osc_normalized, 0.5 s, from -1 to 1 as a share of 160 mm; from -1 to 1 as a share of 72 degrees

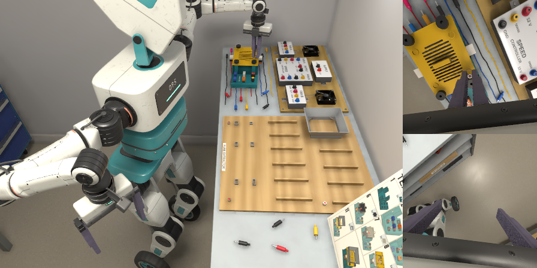R 219 -470 229, 0 0 -100, -40 -92 0, 128. L 243 665 118, 0 0 -100, 100 1 0, 10. Base. Camera 640 -770 993, -33 64 -69, 91 41 -6

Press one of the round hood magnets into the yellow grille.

[0.000, 0.000, 0.000, 0.000, 0.000, 0.000, -1.00, -0.011, 0.004, -0.150, 0.000, 0.000, 0.000, 1.00, 0.000, 0.000, 0.000]
